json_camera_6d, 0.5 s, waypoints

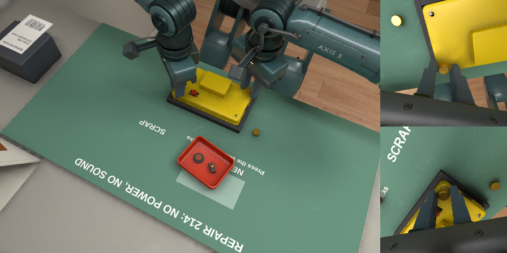R -29 -90 684, 0 48 88, -37 -81 45, 21. L 136 -88 683, 0 48 88, -61 -70 38, 21. Base. Camera 617, 0 -48 -88
{"right": {"position": [-0.029, -0.090, 0.684], "rotation": [-0.928, 0.326, -0.183, -0.374, -0.813, 0.447], "gripper": 0.021}, "left": {"position": [0.136, -0.088, 0.683], "rotation": [-0.795, 0.530, -0.294, -0.606, -0.698, 0.382], "gripper": 0.021}, "base": [0.000, 0.000, 0.000]}

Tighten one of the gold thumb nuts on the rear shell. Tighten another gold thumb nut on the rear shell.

{"right": {"position": [-0.029, -0.090, 0.684], "rotation": [-0.031, 0.876, -0.482, -1.000, -0.028, 0.014], "gripper": 0.021}, "left": {"position": [0.136, -0.088, 0.683], "rotation": [0.234, 0.852, -0.469, -0.972, 0.205, -0.113], "gripper": 0.021}, "base": [0.000, 0.000, 0.000]}
